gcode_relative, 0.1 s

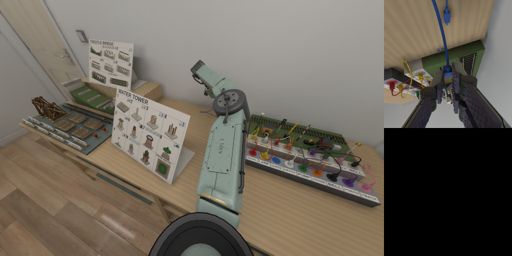R 876 -97 143, -12 -72 -68, 88 -40 26, 11. Base. Camera 238 13 535, 72 11 -68, 15 -99 0

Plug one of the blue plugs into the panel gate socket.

G91 G1 X0.0 Y0.0 Z0.0 A0.0 B0.0 C0.0 S0.0
